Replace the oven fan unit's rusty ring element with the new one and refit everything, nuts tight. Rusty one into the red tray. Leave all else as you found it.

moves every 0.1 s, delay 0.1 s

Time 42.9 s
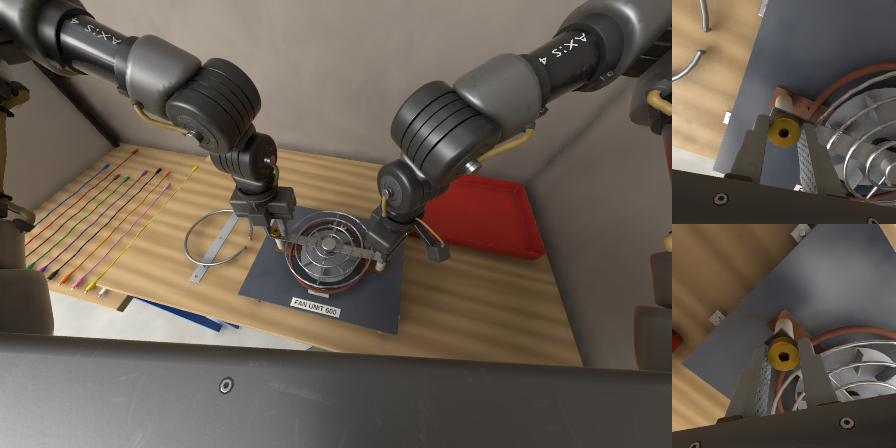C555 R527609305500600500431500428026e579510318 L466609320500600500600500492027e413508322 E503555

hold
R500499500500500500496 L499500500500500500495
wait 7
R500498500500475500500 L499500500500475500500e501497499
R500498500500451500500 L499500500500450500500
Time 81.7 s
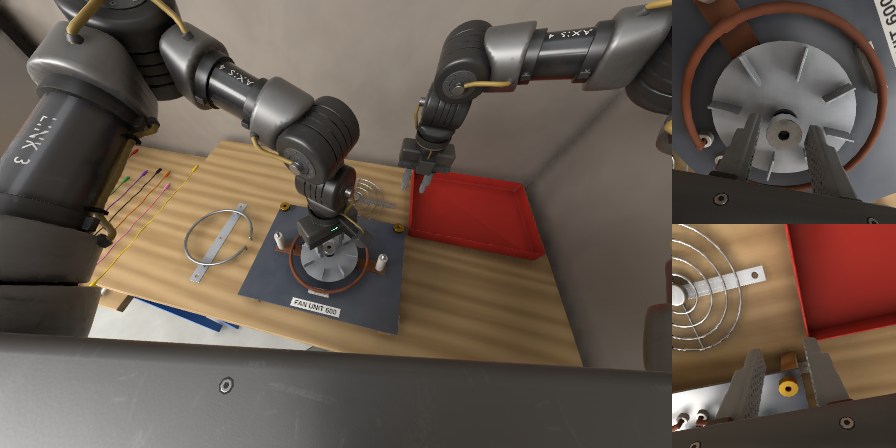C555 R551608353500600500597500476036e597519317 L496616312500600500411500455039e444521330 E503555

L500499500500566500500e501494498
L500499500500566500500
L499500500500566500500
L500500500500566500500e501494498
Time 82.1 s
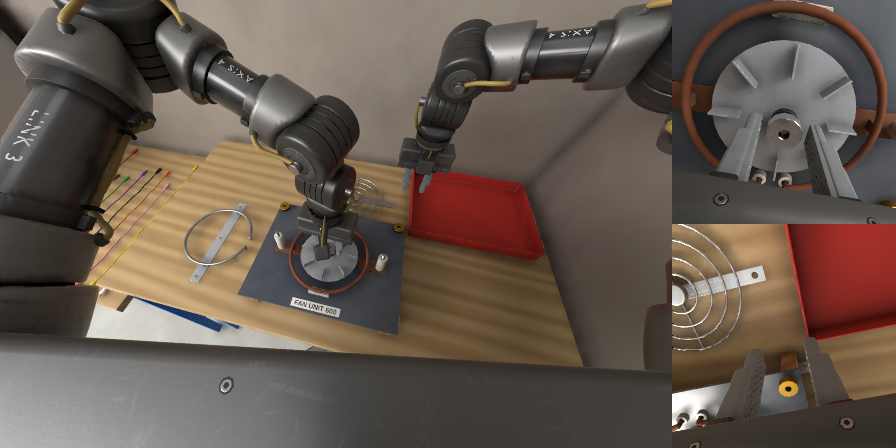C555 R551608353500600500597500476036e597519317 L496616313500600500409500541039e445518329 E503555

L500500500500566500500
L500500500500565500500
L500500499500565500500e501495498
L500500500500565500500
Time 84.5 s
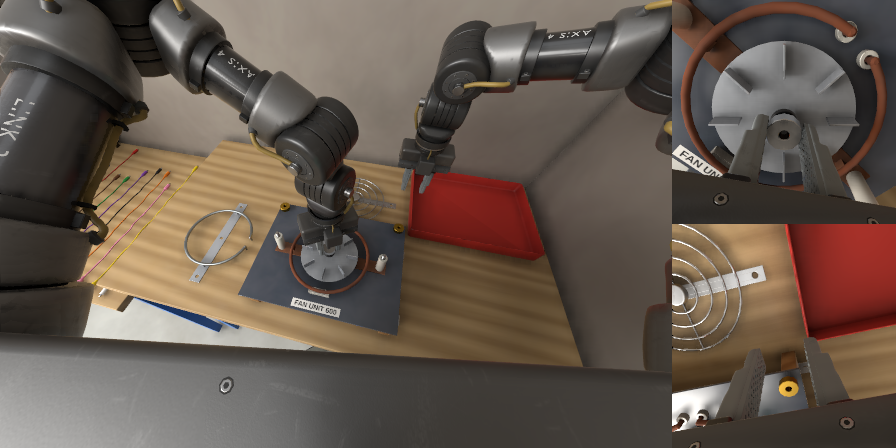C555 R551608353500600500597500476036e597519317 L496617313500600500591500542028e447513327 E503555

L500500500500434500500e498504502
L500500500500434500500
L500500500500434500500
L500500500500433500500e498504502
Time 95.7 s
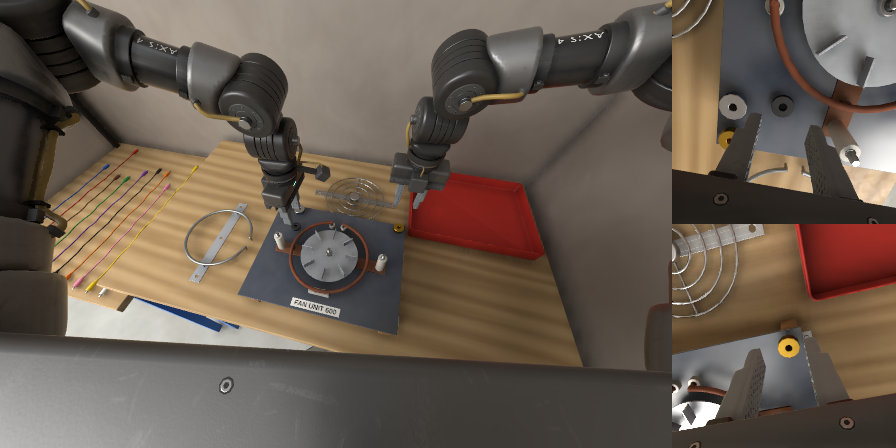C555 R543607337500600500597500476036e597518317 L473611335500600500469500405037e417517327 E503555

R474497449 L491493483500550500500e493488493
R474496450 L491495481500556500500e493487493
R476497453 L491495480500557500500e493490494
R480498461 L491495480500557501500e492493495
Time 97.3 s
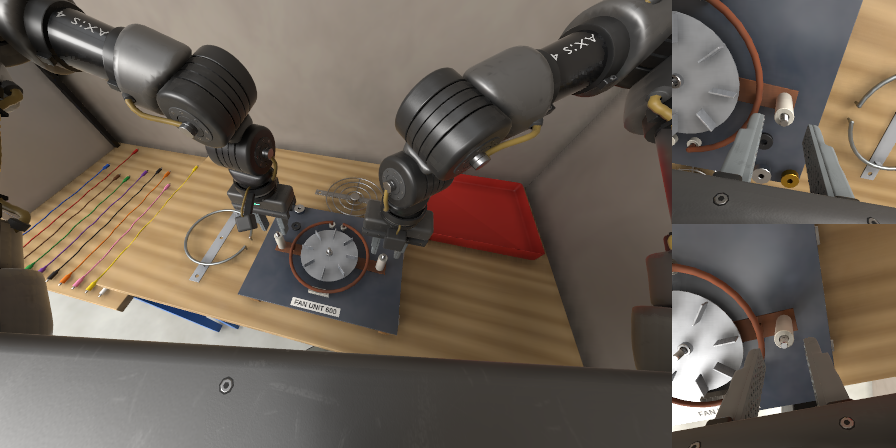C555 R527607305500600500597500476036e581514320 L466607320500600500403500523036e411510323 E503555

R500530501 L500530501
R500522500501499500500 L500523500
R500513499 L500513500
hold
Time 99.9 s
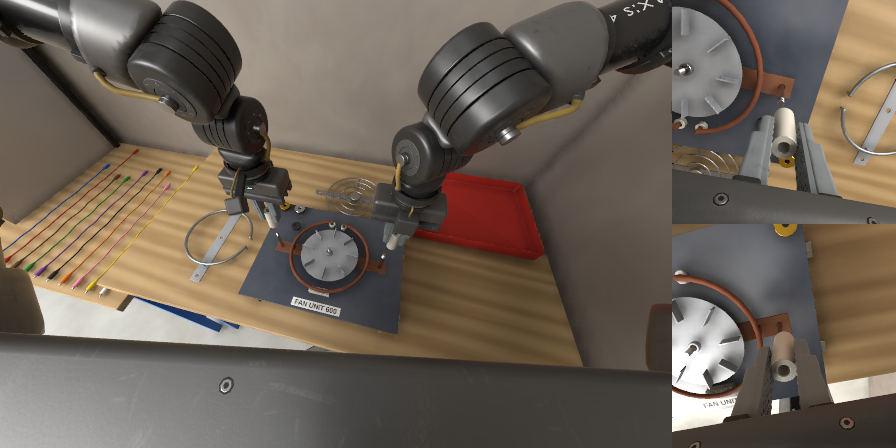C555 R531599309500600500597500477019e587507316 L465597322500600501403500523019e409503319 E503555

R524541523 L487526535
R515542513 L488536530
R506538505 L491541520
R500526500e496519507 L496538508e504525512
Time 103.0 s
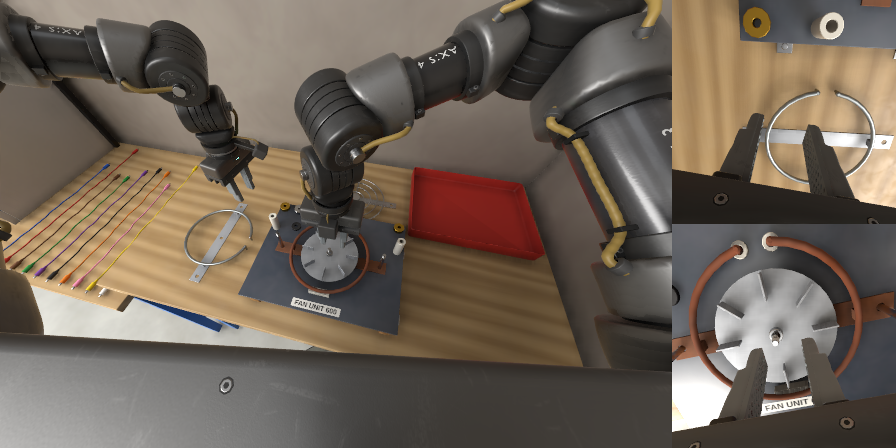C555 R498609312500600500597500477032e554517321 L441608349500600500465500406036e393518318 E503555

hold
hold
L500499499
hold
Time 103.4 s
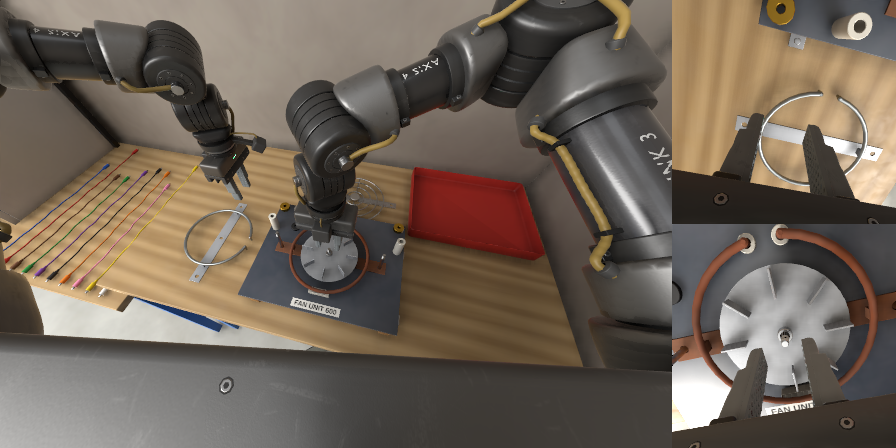C555 R496611312500600500597500477032e552519322 L439608350500600500478500403036e391519318 E503555

R500503500
R501510500
R501517500
R501522500
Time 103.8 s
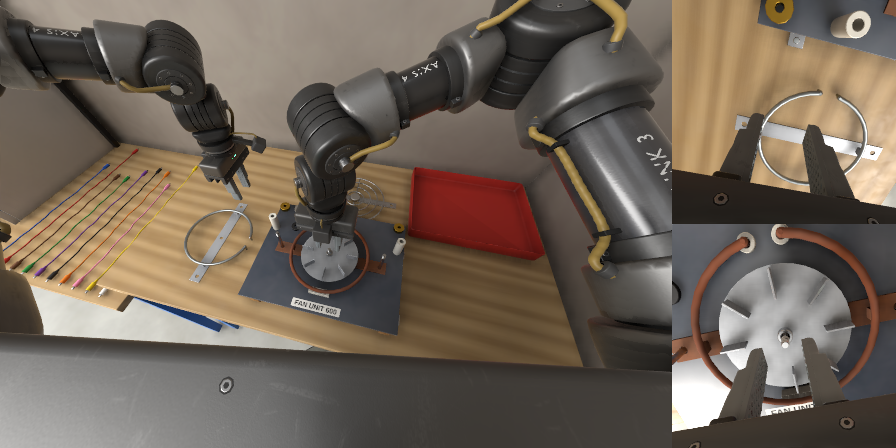C555 R496613312500600500597500477032e552520322 L439608350500600500477500403036e391519318 E503555

R501521500
R500516500
R500509500 L500500500
R500504500
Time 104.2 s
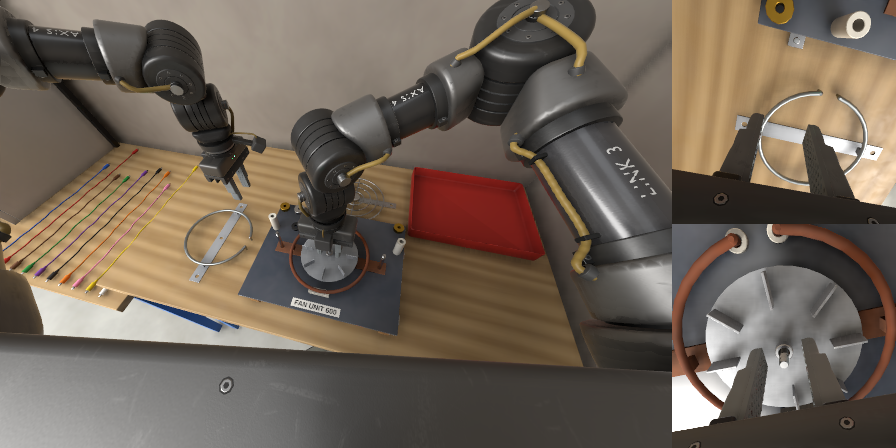C555 R497621312500600500597500477032e551526323 L439608350500600500477500403036e391519318 E503555

R500501499500501500477
hold
R500500500500500500500
hold
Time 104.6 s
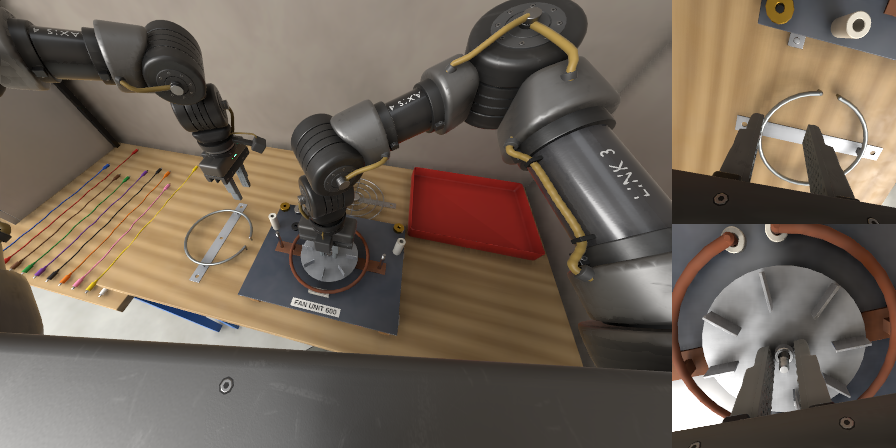C555 R496622312500600500597500476016e551527324 L439608350500600500477500403036e391519318 E503555

hold
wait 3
R500489500
R501478500 L502500499
R502463500e507469492 L508500494
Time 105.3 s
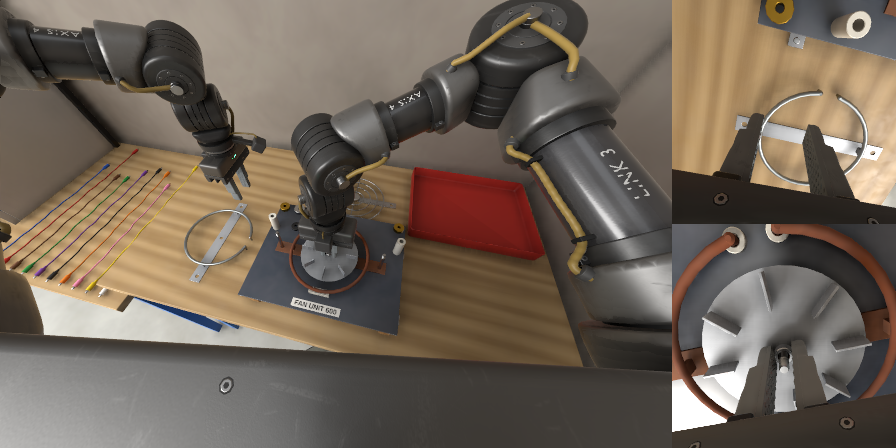C555 R496621312500600500597500477015e551527324 L439608350500600500477500403036e391519318 E503555

R507457499 L517499488
R519463499 L529499481
R534477498 L539499475e524493509
R548492499 L545500471
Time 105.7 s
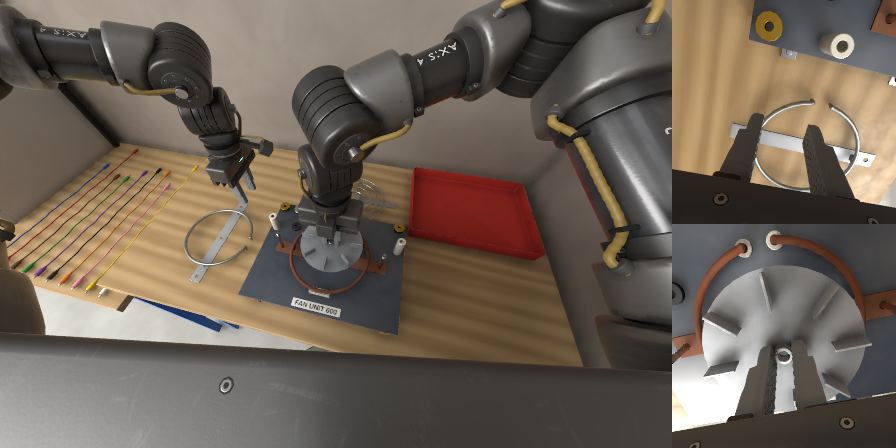C555 R500606312500600500597500477015e557515321 L445608346500600500477500403036e395518319 E503555

R556500499 L548500470
R558504498 L547500469
R558504498 L546500469
R557504498e556502489 L545499469
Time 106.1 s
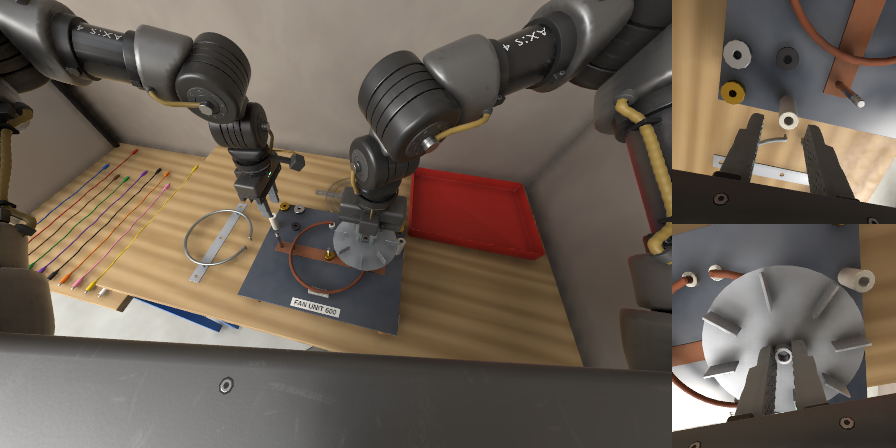C555 R519605312499600500597501477015e576514320 L463608334500600500477500403036e407516324 E503555

R558505498e556500485 L545499469
R559505498e554493478 L546500469
R559504498e555496475 L546500470
R558504498e556501472 L542501472
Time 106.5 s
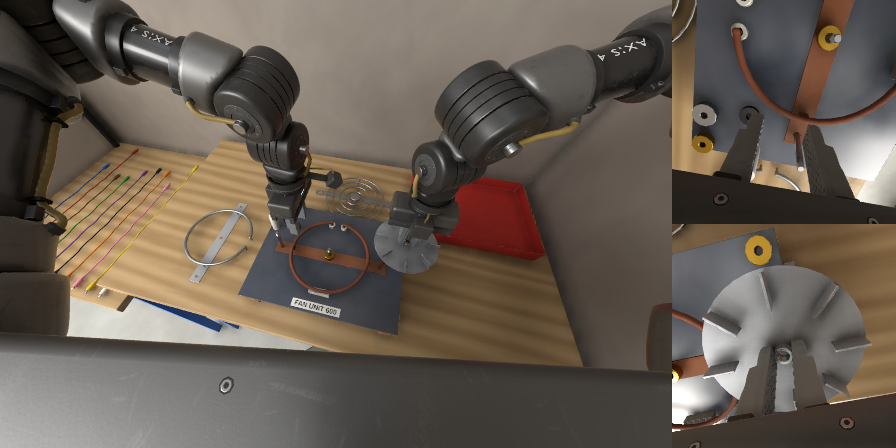C555 R542607311500600500597500477015e599514314 L481608323500600500477500403036e425515327 E503555

R556505498e554509471 L536502476
R549513498e547516475 L525508483
R539523499e536522483 L514512491
R523537500 L504511497
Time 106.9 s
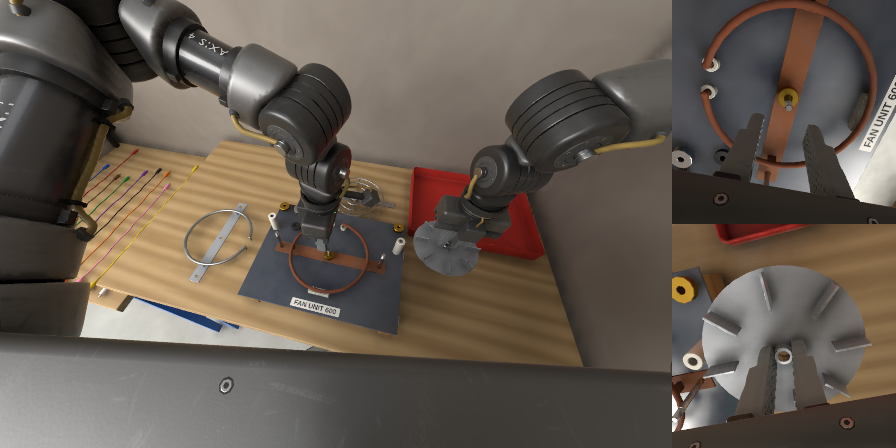C555 R564610310499600500597501477015e620517303 L495609313500600500477500403036e441515328 E503555

R509548501
R501555500
R500556499
R500547499
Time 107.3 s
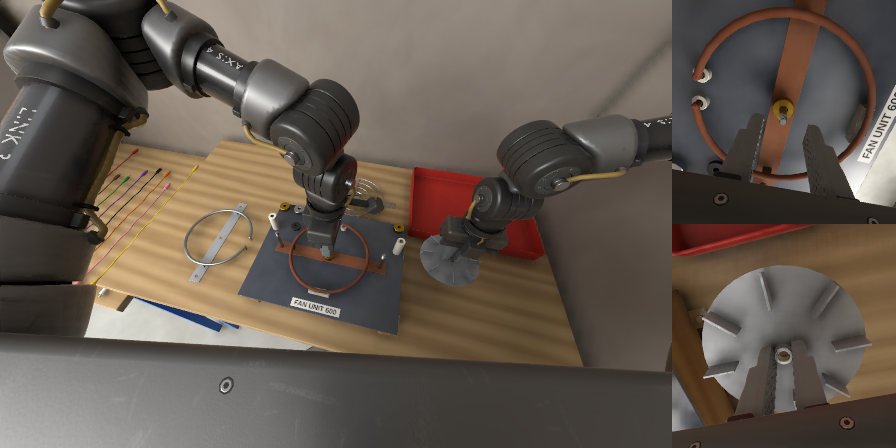C555 R570627310500600500597500477015e625532305 L496611312500600500477500403036e443518329 E503555

R500536500
R499523500
R499513500
R499505500
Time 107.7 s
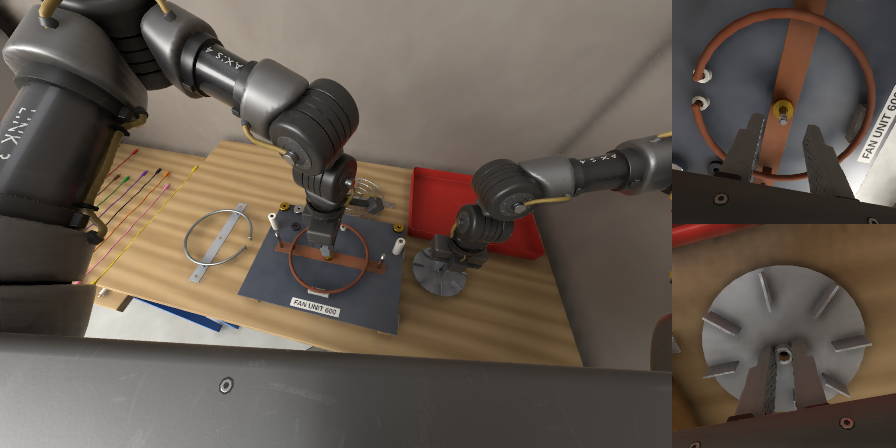C555 R570643310500600500597500477015e623545307 L496611312500600500477500403036e443518329 E503555

R500501500500500500517
hold
hold
hold
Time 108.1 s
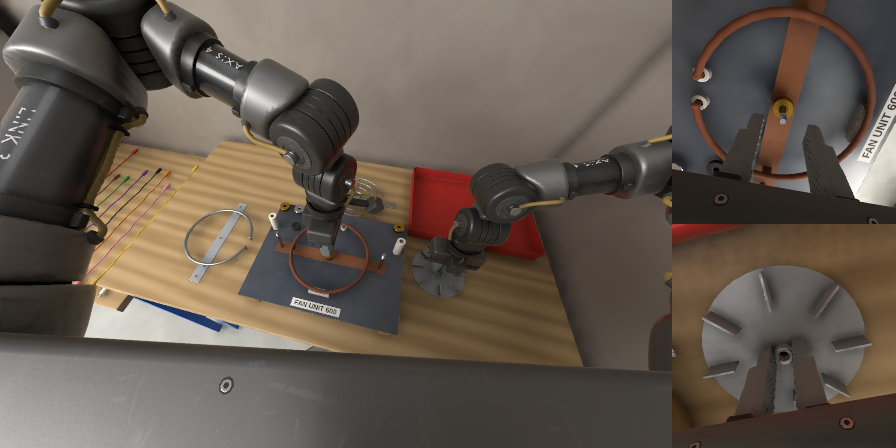C555 R570644310500600500597500477030e624546308 L496611312500600500477500403036e443518329 E503555

hold
hold
R499491500500504500500 L500508500
R498482501500510500516 L500518500
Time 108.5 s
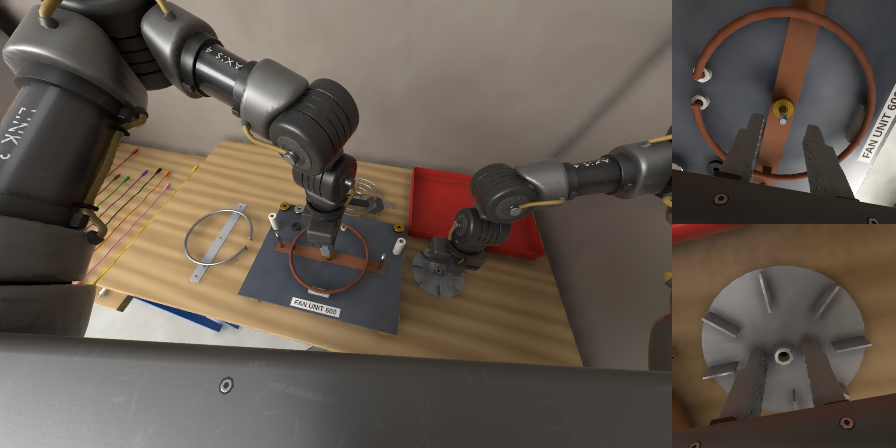C555 R570644310500600500597500477032e624546308 L496611312500600500477500403036e443518329 E503555

R497473502500523500500 L500527500
R495469503500536500500 L499530501
R494465504500546500500 L499525500e506517504
R493463504500551500500 L499517500
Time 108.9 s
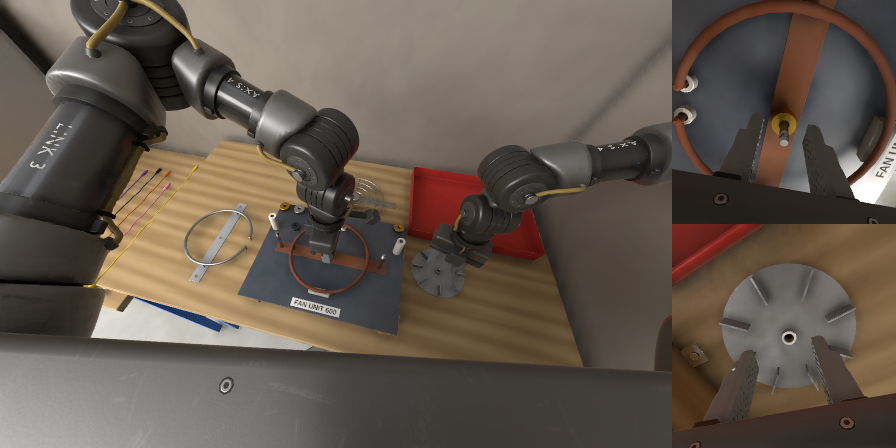C555 R569633311500600500583500444048e623539307 L496622312500600500477500403036e445525331 E503555

R493461505500553500500 L500508500
R493461504499553500500e494467495 L500503499500500500482
R493462504499551500500e494467494
R494465504500549500500e494469493
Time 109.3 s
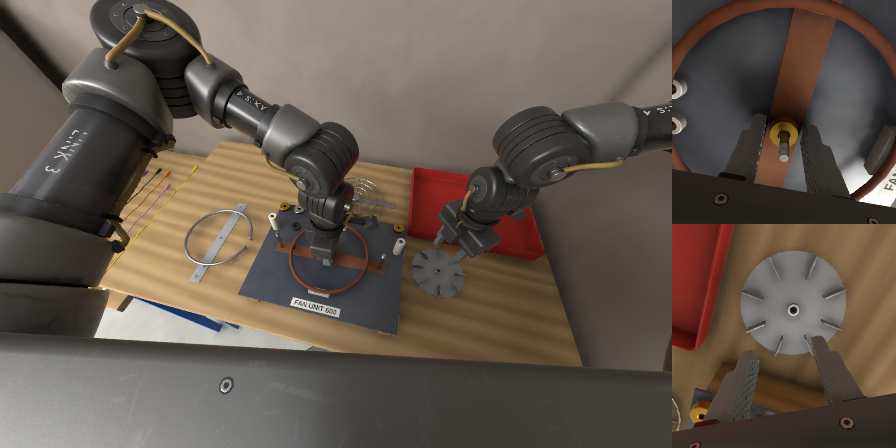C555 R566616313500600500519500402048e621524305 L496625312500600500477500403023e446528332 E503555

R495472503500539500500e493470493
R496480503500528500500e493475494
R498489502499515500500e495484496 L500500500500500500494
hold
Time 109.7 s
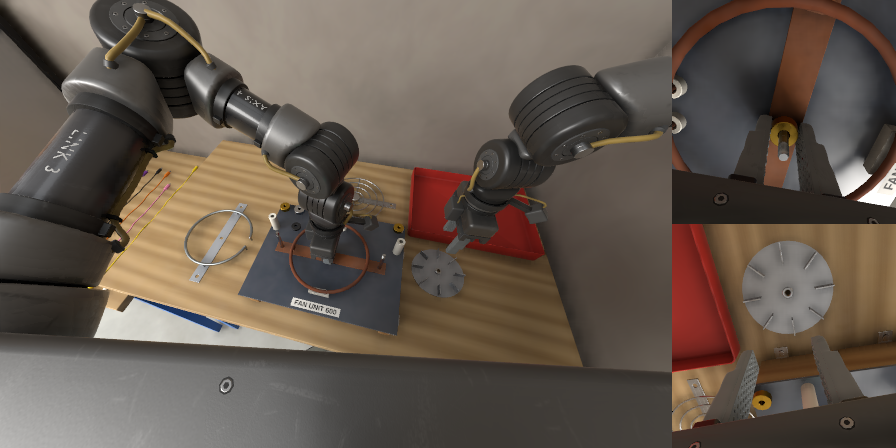C555 R565608314500600500479500402048e620516303 L496625312500600500477500403023e446528332 E503555

hold
hold
hold
L500489500
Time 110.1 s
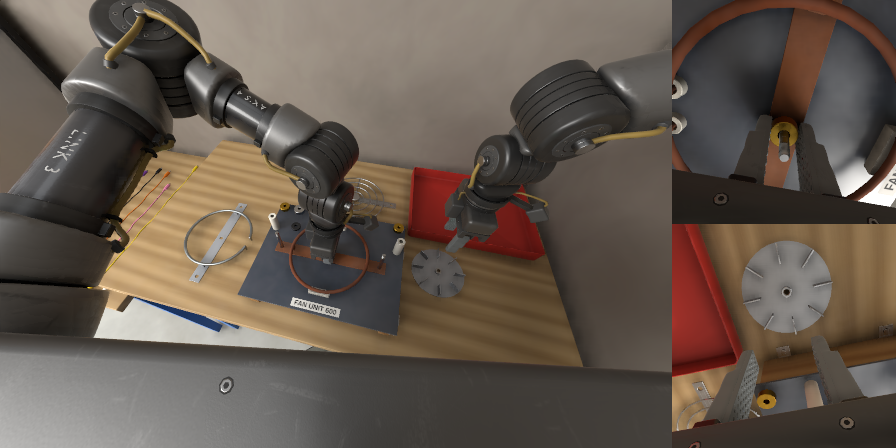C555 R564608314500600500477500403048e619514302 L496625312500600500477500403023e446528331 E503555

L500477500
L499463500
L498456502
L496461512
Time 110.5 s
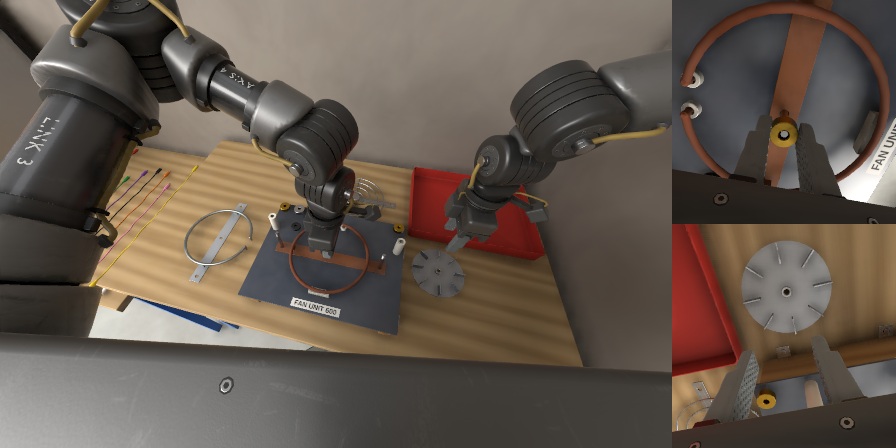C555 R564608314500600500477500403048e619514302 L496615313500600500477500403023e444522330 E503555

L493474523
L488492537
L484505547e480504502
L482513552e483509503
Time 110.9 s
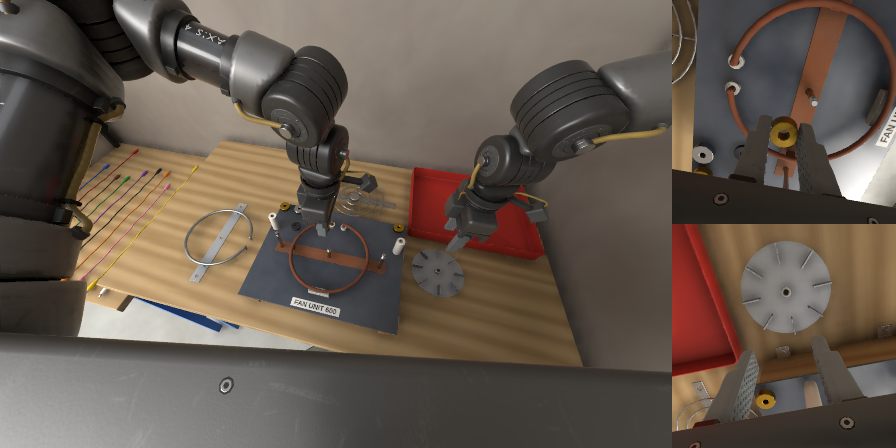C555 R564608314500600500477500403048e619514303 L493607323500600499477499403023e437515328 E503555

L482516552
L485523546
L488530536
L493534522
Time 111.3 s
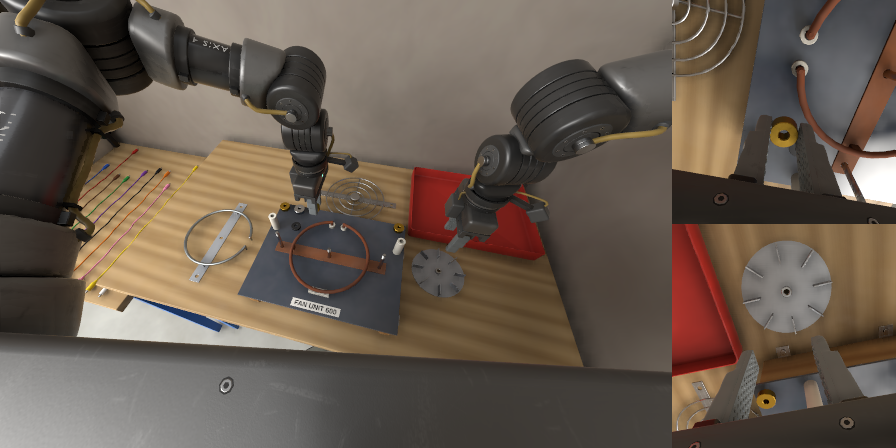C555 R565608314500600500477500403048e619514303 L486616343500600499477499403023e432522330 E503555

L497532510
L500523502
L500514499
hold
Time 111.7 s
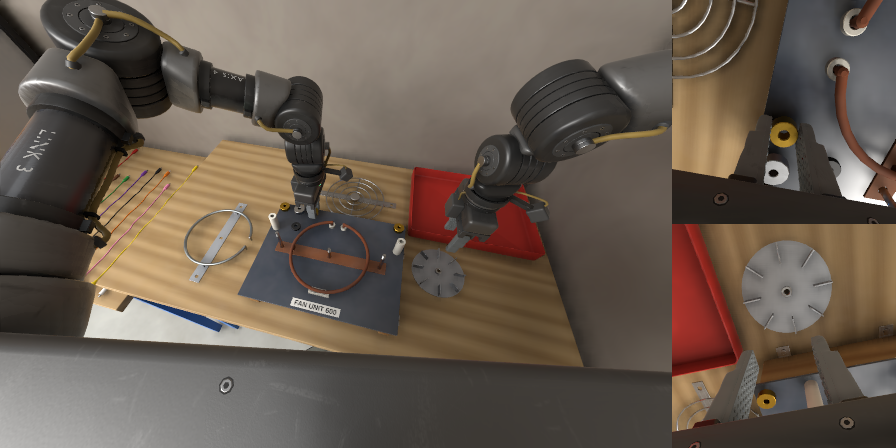C555 R565608314500600500477500403048e619514302 L485625346500600500477500403023e432528332 E503555

L500502499500500500515
L500500500
hold
hold
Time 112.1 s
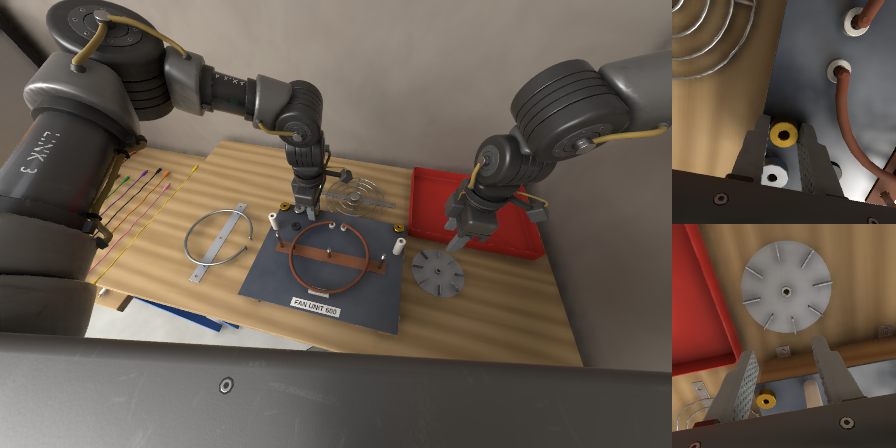C555 R565608314500600500477500403048e619514303 L485626346500600500477500403033e432529332 E503555

hold
hold
R490500499 L500489500
R479500499 L499477500501501500500
R464499499 L492466499501505500500e490472492
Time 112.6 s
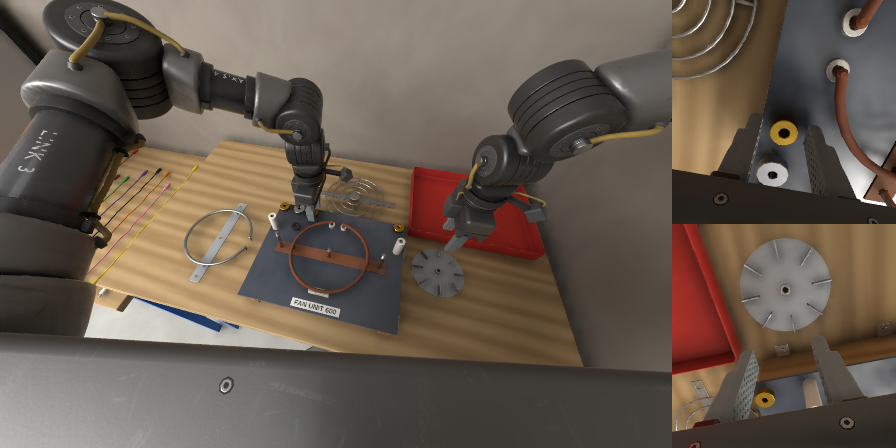C555 R562608314500600500477500403048e618514303 L485623346500600500477500403038e432529332 E503555

R454499498 L482466497500511500510e482470490
R448499498 L465475496499521500500
R445500498 L452487494500529500500
R444500499 L443496493500535500500
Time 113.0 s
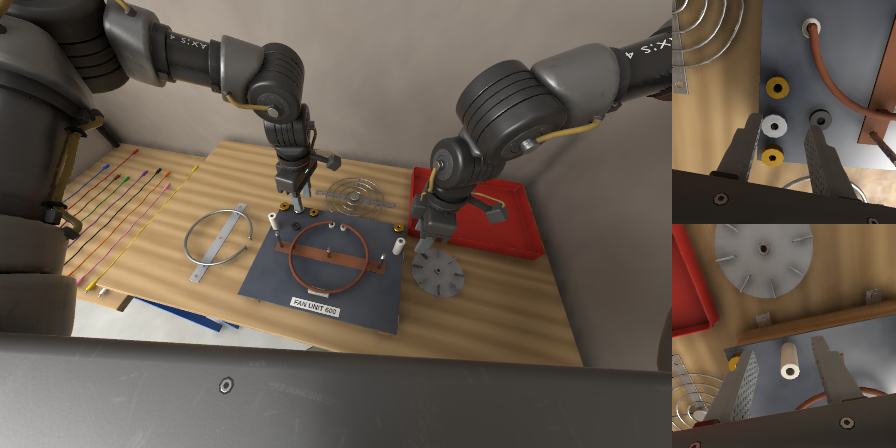C555 R545608314500600500477500403048e602512312 L476612345500600500458500409046e425518329 E503555

R444500498e443496515 L441499493500537500500
R445499498 L440500493500538500500
R446499498 L440500492500538501500e450495478
R446500498 L440500492500538501500e452496475
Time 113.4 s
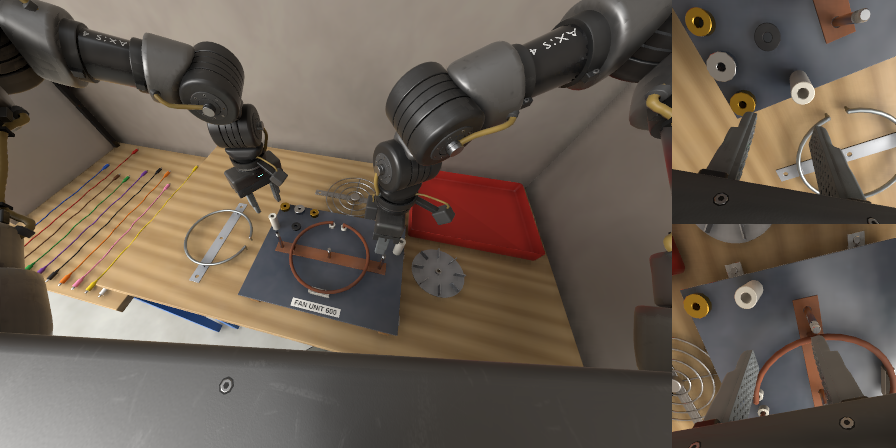C555 R521608313501600499477500403048e575511319 L450612342500600501416501446048e399516320 E503555

R446500498 L441500493500538501500e453497473
R450501498 L441500493500538500500e452501470
R456502498 L442501493500537500500e452512470
R470507499 L446506493500534501500e457518473
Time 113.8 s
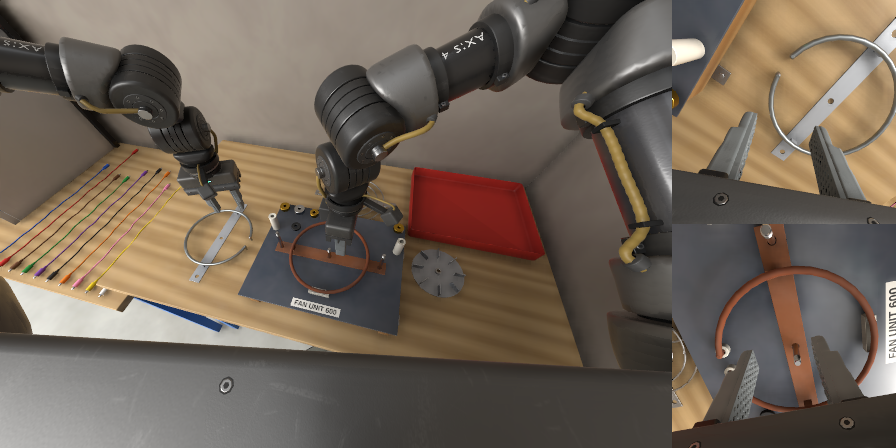C555 R503608312500600499477499403048e560512320 L430612339501600500401501488048e385515312 E503555

R484511500 L454513494500529501500
R495509500 L470528496500520501500
L485540499500511501500e489533501
R501500501 L496540500
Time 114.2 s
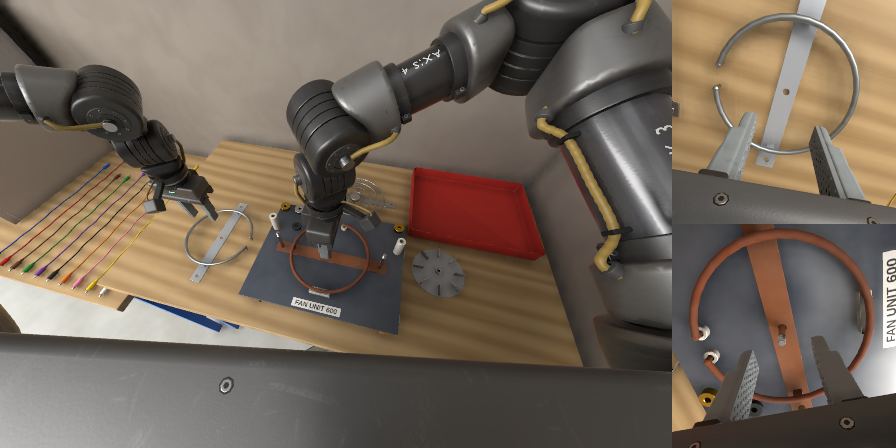C555 R496611312500600500477500403048e551515320 L414620337500600500403500522048e371523303 E503555

L499531500500501500500
L500517500
hold
hold
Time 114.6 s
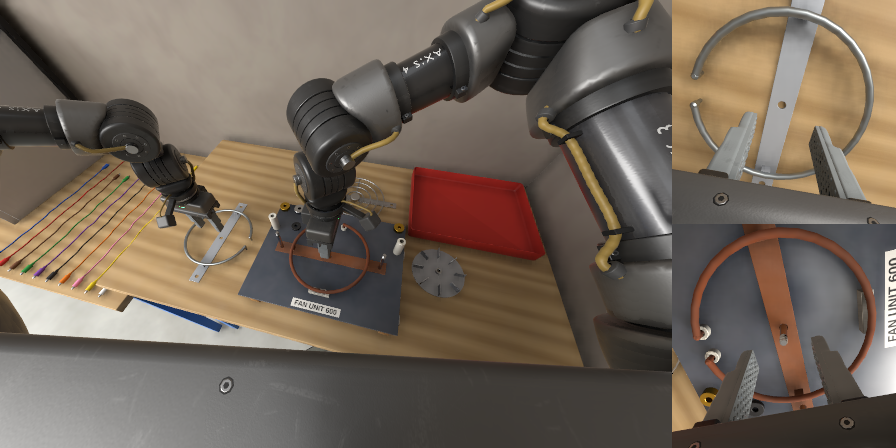C555 R496611312500600500477500403048e552515320 L413630337500600500403500524048e370532305 E503555

hold
hold
R500511500
R501522500 L500500500
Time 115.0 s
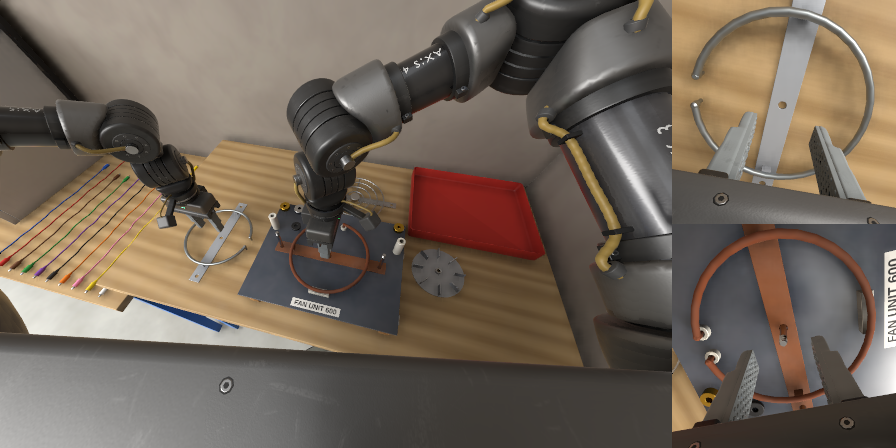C555 R496611312500600500477500403048e551515320 L413630337500600500403500524048e369532305 E503555

R501532499500501500500
R502534500
R501528500
R501518500
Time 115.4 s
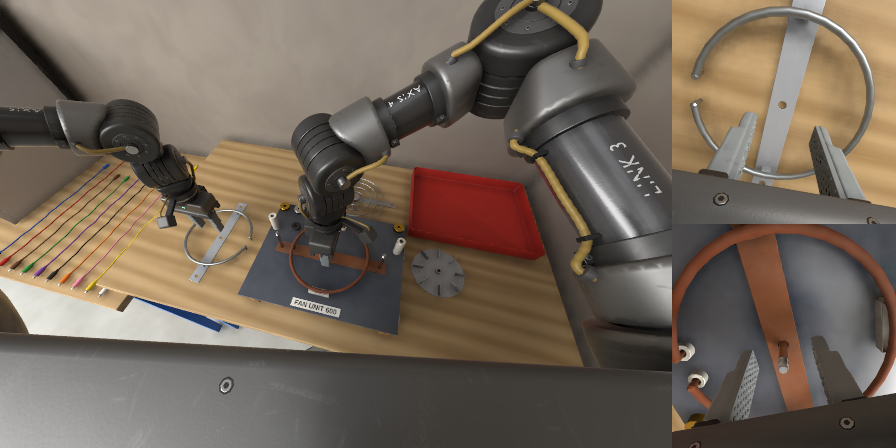C555 R497623312500600499476500403048e550523322 L413630337500600500403500524048e369532305 E503555

R500508500501500500500
R500503499501500500460
R500500500500500500460
R500500500500500500460
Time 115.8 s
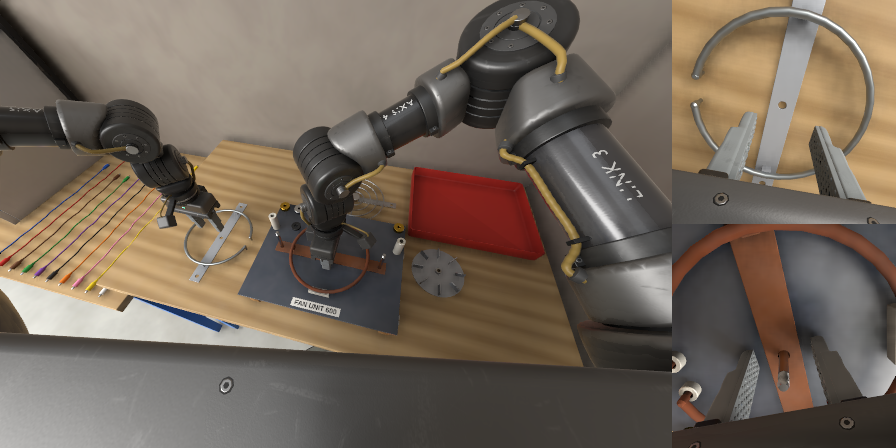C555 R497626312500600500476500403040e549527323 L413630337500600500403500524048e369532306 E503555

R501500501500500500467
hold
hold
hold
hold
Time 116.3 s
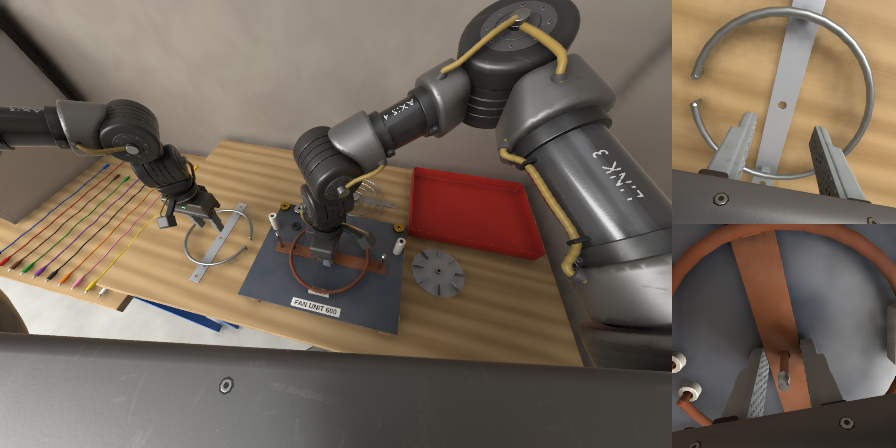C555 R497626312500600500476500403030e549527323 L413630337500600500403500524048e370532306 E503555

hold
R500489500e500488497
R500476500
R500458500
R501446499
